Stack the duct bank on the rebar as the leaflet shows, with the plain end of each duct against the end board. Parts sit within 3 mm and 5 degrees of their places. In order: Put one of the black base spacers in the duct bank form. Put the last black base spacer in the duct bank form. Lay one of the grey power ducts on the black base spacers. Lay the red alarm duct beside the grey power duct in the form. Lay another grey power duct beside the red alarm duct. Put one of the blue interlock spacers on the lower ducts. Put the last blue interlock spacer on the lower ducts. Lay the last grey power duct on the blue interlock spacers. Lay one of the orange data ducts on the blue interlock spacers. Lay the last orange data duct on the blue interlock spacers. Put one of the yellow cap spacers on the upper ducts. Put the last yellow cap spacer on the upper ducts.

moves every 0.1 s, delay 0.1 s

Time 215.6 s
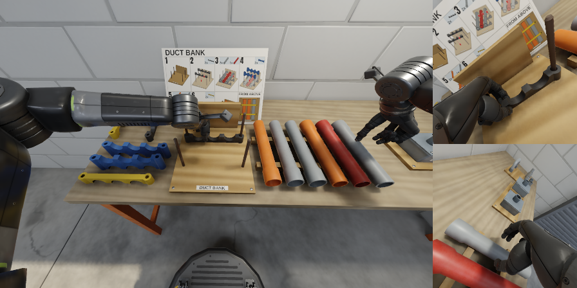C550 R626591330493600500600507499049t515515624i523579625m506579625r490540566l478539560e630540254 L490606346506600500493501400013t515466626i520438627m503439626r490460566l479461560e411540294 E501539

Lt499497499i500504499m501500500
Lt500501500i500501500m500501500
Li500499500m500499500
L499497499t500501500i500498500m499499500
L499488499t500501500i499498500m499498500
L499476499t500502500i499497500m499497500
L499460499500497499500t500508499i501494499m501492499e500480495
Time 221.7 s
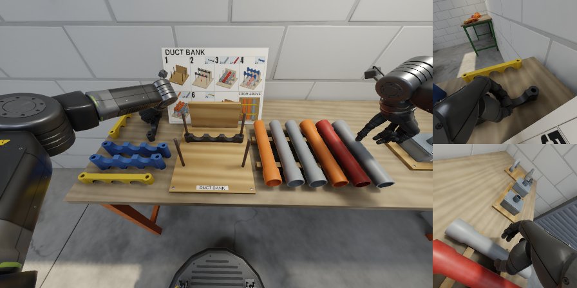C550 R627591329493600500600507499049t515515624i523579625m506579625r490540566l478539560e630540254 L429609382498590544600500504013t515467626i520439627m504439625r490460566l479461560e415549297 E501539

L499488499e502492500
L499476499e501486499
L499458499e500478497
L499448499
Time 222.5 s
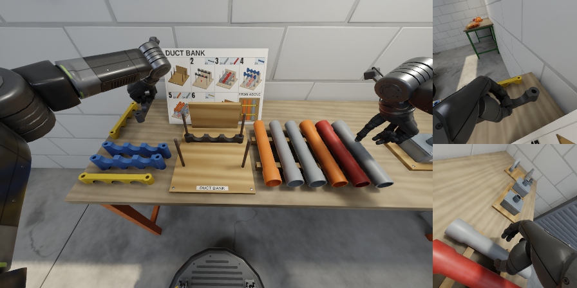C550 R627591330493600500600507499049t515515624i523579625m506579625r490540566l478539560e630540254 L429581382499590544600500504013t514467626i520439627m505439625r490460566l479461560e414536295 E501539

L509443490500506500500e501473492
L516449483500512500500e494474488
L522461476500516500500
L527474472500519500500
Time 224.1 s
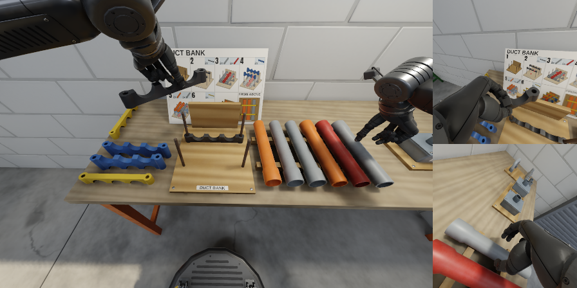C550 R627591330493600500600507499049t515515624i523579625m506579625r490540566l478539560e630540255 L479547339536590526559500419013t514467626i520439627m505439625r490460566l479461560e402516279 E501539

L535492467500521500500
L534492467500521499500e505496501
L534496468500521499500e507496502
L534502468500521500500
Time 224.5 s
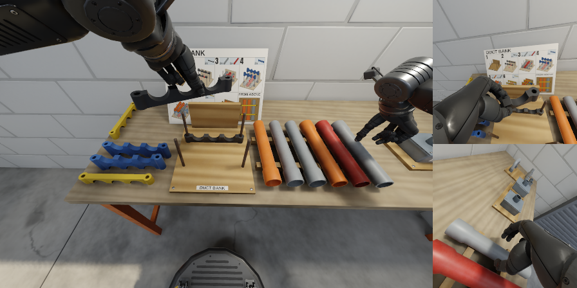C549 R626591330493600500600507499049t515515624i523579625m506579625r490540566l478539560e630540255 L493545326542590515533500406013t514467626i520439627m505439625r490460566l479461560e404515280 E501539

L529516473499520500500
L523529479499520500500
L513541487500517499500
L506545493500514499500e492527509
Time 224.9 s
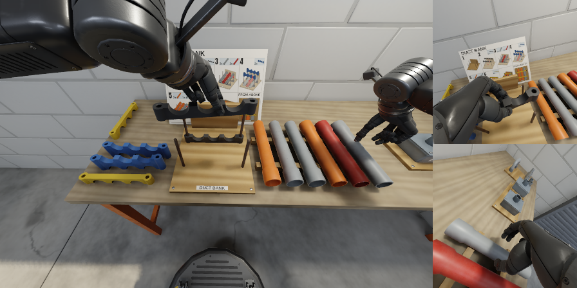C549 R626591330493600500600507499049t515515624i523579625m506579625r490540566l478539560e629540255 L503555317544590503507500400013t514467626i520439627m505439625r490460566l479461560e405521284 E501539

L501537497500508500500e492520506
L499525498500504500500
L499511499
L499504499
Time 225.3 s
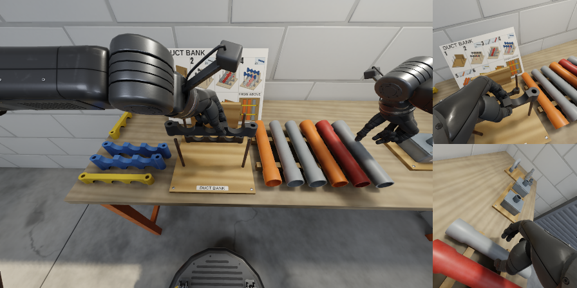C550 R626591330493600500600507499049t515515624i523579625m506579625r490540566l478539560e630540255 L504566316544590499499500400013t514467626i520439627m505439625r490460566l479461560e403526285 E501539

hold
hold
hold
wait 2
R499501499 L499503499500501499500
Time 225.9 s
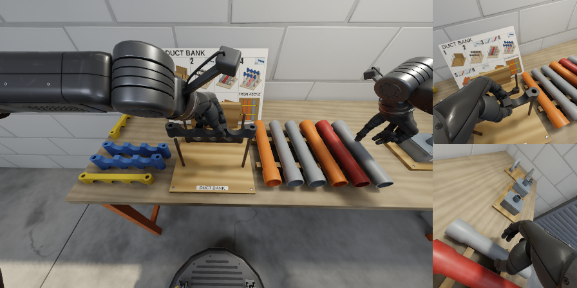C550 R627591330493600500600507499049t515515624i523579625m506579625r490540566l478539560e630540255 L504567316544590499499499400013t514467625i520439627m505439625r490460566l479461560e403527286 E501539

R499504499 L499508499500501498500
R499506500 L498511499500501498500
R498506500 L498511499500501498500
R498506499 L499513499
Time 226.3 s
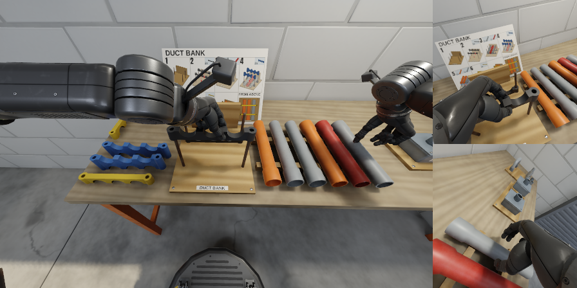C550 R626593330493600500600507499049t515515624i523579625m506579625r490540566l478539560e630541255 L504570316546589498498499400013t514467625i520439627m505439625r490460566l479461560e402529286 E501539

R499507499 L499518499
R500508499 L500528499e502512505
R499509499 L499537499
R499508499 L499542499
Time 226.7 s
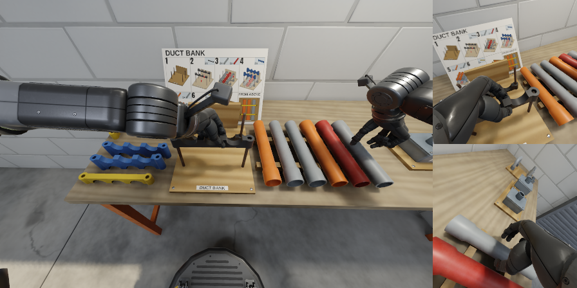C550 R626597330493600500600507499049t515515624i523579625m506579625r490540566l478539560e630542255 L504580316547588498497499400013t514467625i520439627m505439625r490460566l479461560e401534287 E501539

R499508499 L499543499
R499507499 L499542499
R499506499 L499540499e502525505
R499505499 L499531499e503518504
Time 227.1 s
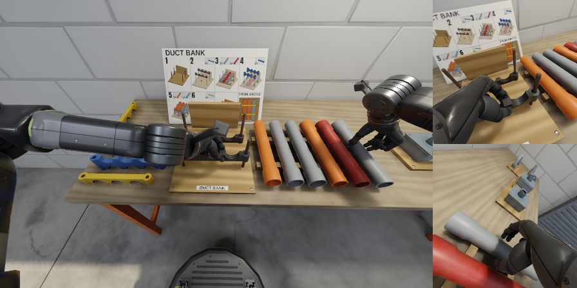C550 R626600330493600500600507499049t515515624i523579625m506579625r490540566l478539560e630543255 L504597316547588498497499400013t514467625i520439627m505439625r490460566l479461560e402544290 E501539

R499504499 L499522499
R499504499 L499513499
R499503500 L499507499
L498503499
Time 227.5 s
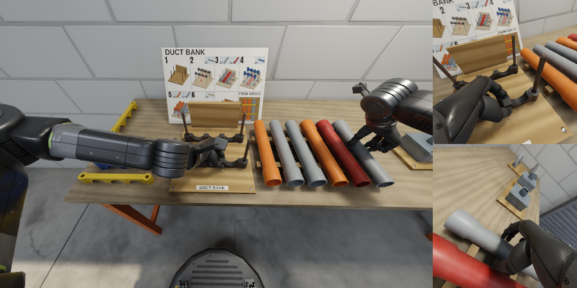C550 R626602330493600500600507499049t515515624i523579625m506579625r490540566l478539560e630544255 L504605316547588498497499400013t514467625i520439627m505439625r490460566l479461560e402550291 E501539

R499500499
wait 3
Rt500503500i500497500m500497500 Lt498496499i500506498m499500500
Rt500505500i500495500m500495500 Lt499499500i500502500m499500500
Rt500505500m500495500 Lt500501500i500499500m500499500
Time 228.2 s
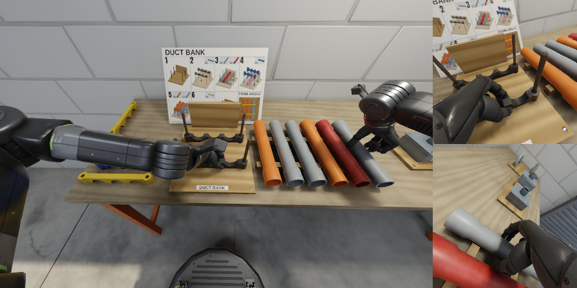C550 R626603330493600500600507499049t515515624i523578625m506579625r490540566l478539560e630544255 L504606316547588498497499400013t514467626i520439627m504439625r490460566l479461560e402551291 E501539

Rt500505500i500495500m500495500 L499498499i500499500
Rt500504500i500495500m500495500 L499489499t500501500i499498500m501499500
R499496499t500499500i501500500m500499500 L499477499t500502500i499497500m500498500
R499487499t501511498i500496499m500496499r500500499l501500499 L498460500t500506499i499494499m500494500e498473495
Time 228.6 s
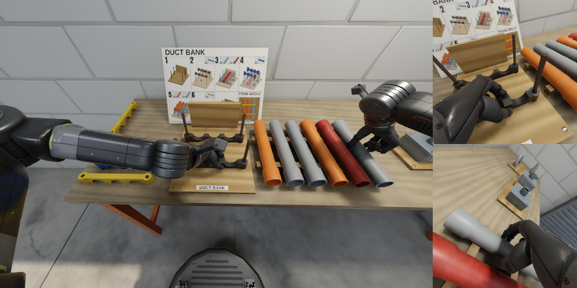C550 R626603330493600500600507499039t515519625i524573626m506573625r490540566l478539560e630544255 L504605316547588498497499400017t514469626i520437627m504437625r490460566l479461560e402550291 E501539

R499474499500499500500t502524494i499490498m500491497r500500497l501500497 L496449500t500508499i502493499m501491500e496466492
R497456499500495500500t503532490i498485496m499486495e499486497 L489443501t501506499i503495499m501494500e490466486
R493444499500490500500t502526491i498485496m499486495r500500497l501500497e500483494 L480445502500500501500t501502499i503498499m501498500e483471481
R486438499500479501500t501515495i499489498m500489497r500500497l501500497e501483490 L469450505i502501500m501502500e474477474
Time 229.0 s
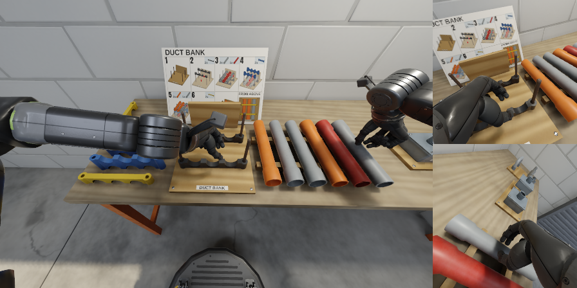C550 R626594330493600500600507501011t517539620i523564624m506565623r490540563l479539557e630541254 L502587316547588498497499400031t514476625i521430626m505429625r490460566l479461560e399539288 E501539

R479444499499470501500t497481508i501507503m501506504r500500503l500500503 L462459507i501501500e469487471
R483464499500477501500t498484508i501504503m501504505 L472475505
Rt498489506i501502502m500502504
Rt500501502 L499500500
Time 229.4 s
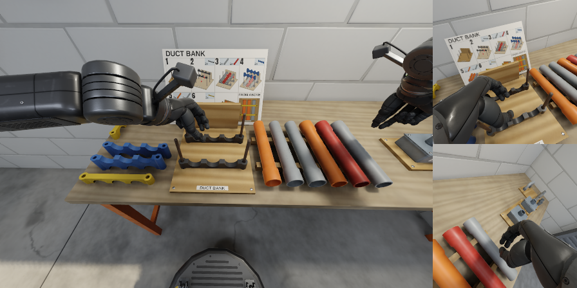C549 R620574330492600498594508532011t515537623i523563624m506562624r490540565l479539559e631536251 L490572319546589499497500400029t515475624i523431626m506431625r490460566l479461560e390533278 E501539

Rt500504500i500496500m500495500
R500499499500500500500t500505500i500496500m500495500
Rt500505500i500496500m500495500
Ri500496500m500495500
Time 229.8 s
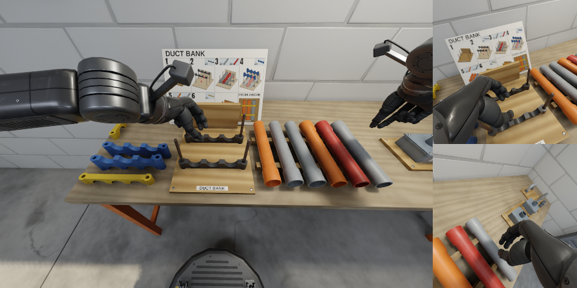C549 R620574330492600497594509533005t515538624i523559625m506557625r490540566l479539560e630536251 L490572319546589498497499400029t515475624i523431626m506431625r490460566l479461560e389533277 E501539

R499498499t500504500i500495500m500495500
R500500499500501500500t500494500i500502500m500505500 L497499500
R501505499500503500500t500487500i500509500m500512500 L488498501
R503510499500506500500t500482500i500513500m500517500 L477496504
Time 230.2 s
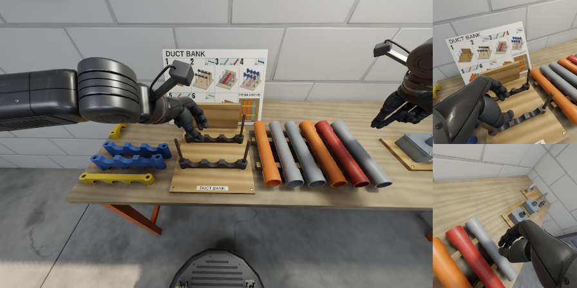C549 R620574330492600498594509533000t515541624i524555625m506553625r490540566l479539560e631536251 L490572319546589498497500400029t515475624i523431626m506431625r490460566l479461560e389533277 E501539

R505514499500509499500t500481500i500515500m500517500 L463494506
R506516499500511499500t500484500i500516500m500516500 L453493509
R506518499500512499500m500510500 L447493510500500501500
R506519499500513499500 L446492510e474511465
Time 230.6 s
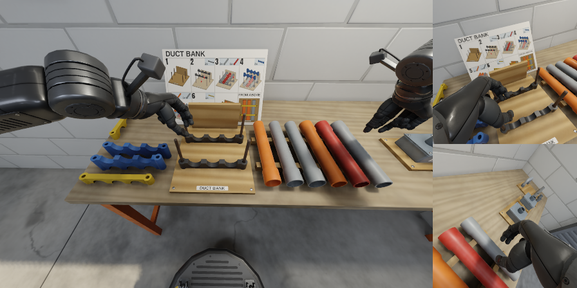C549 R622580330492600498597508522038t515520625i524572625m506574625r490540566l479539560e630538252 L477570322546589498497500400029t515475624i523431626m506431625r490460566l479461560e380537269 E501539

R507520499500514499500 L446492510e478511466
R507517499500513499500 L447494510e482512469
R505515499500509500500 L447500510e484513471
R504510500501505500500 L448507510500501501500e486513472
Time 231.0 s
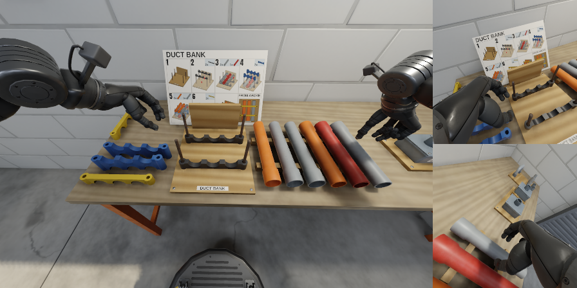C549 R625589330493600499600507502049t515515625i524579625m506579625r490540566l479539560e630540255 L453568327545589498497499400029t515475624i523431626m506431625r490460566l479461560e370544252 E501539

R502505499 L455521508
R501502499500501500500 L464533506
L476542504501500501500
R500500499 L488541502
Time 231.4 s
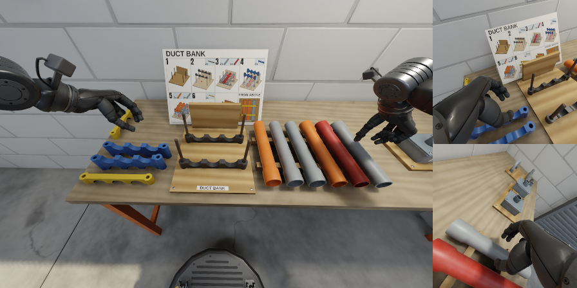C549 R626591330493600500600507499049t515515625i524579625m506579625r490540566l479539560e630541255 L438575329545589498496499400029t515475624i523431626m506431625r490460566l479461560e367548245 E501539

L496533500
L499521499
L500509499
hold
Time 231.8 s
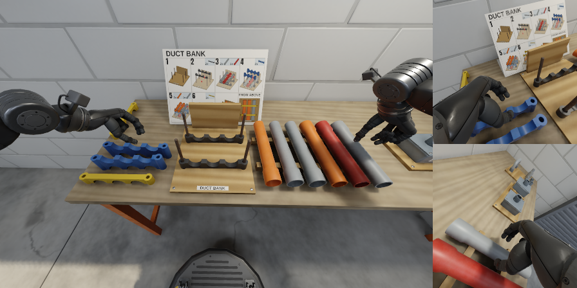C549 R626592330493600500600507499049t515515625i524579625m506579625r490540566l479539560e630541255 L434589330544590498496500400029t515475624i523431626m506431625r490460566l479461560e366552242 E501539

hold
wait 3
R500506500
R499514500
R499522499500501499500
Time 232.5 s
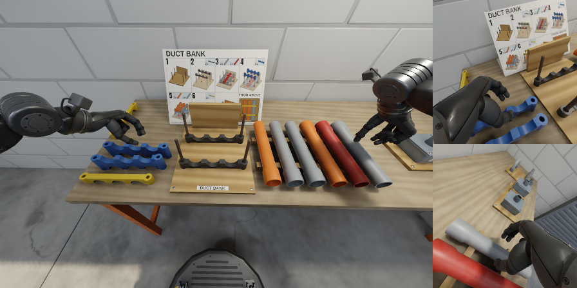C549 R626592331493600500600507499049t515515625i524579625m506579625r490540566l479539560e630541256 L435589330544590499496500400029t515475624i523431626m506431625r490460566l479461560e366552242 E501539

R500524499
R500522499
R500516499e500502501
R500508499
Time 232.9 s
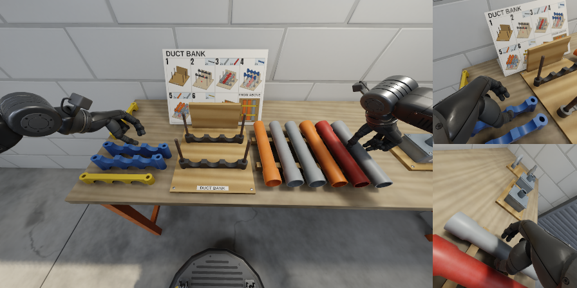C549 R626601331494600500600506498049t515515625i524579625m506579625r490540566l479539560e630544256 L435589330544590498496500400029t515475624i523431626m506431625r490460566l479461560e366552242 E501539

hold
hold
hold
Rt500507500i500495500m500495500
hold
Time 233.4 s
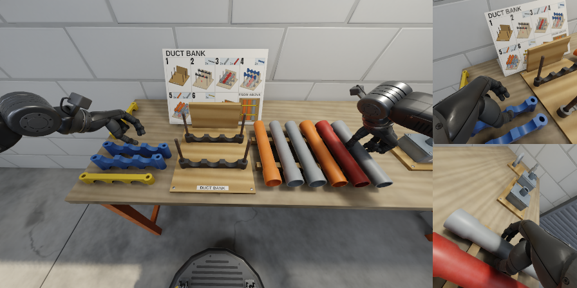C549 R626604330494600500600506498049t515515625i524579625m506579625r490540566l479539560e630544256 L435589330544590499496500400029t515475624i523431626m506431625r490460566l479461560e366552242 E501539

Ri500495500m500495500
Rt499500500i500495500m500495500
Ri500499500m500499500
Rt501512497i500495499m500495498r500500499l500500499
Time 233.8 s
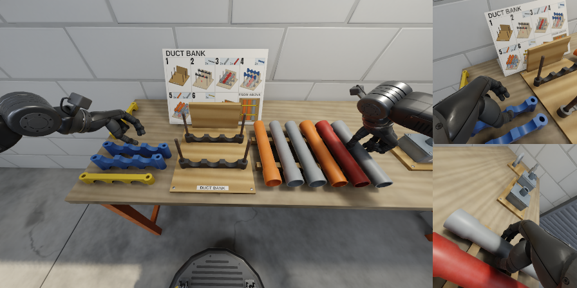C549 R626604330494600500600506498039t515519625i524573626m506573626r490540566l479539560e630544256 L435589330544590498496500400029t515475624i523431626m506431625r490460566l479461560e366552242 E501539

Rt502526494i499491498m500491497r500500497l500500497
R500497499t503534490i499486497m499486495l501500497
R500488499t503531490r500500497
R499475499501499500500t503531490i498484496m499484495r500500497l501501497
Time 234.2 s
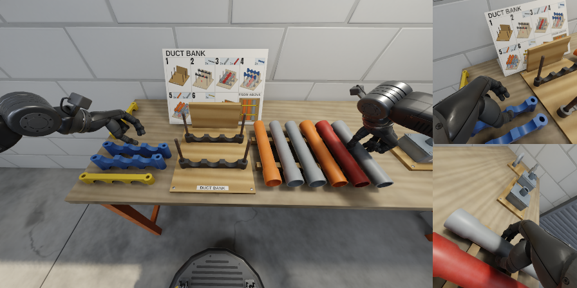C549 R626602330494600500600506498036t515523624i524573625m506573625r490540563l479539557e630543256 L435589330544590498496500400029t515475624i523431626m506431625r490460566l479461560e366552242 E501539

R497456499501495500500
R494442499500489501500i498483496r500500497
R487438499500479501500r500501497l500500498e501482489
R479441500500469501500
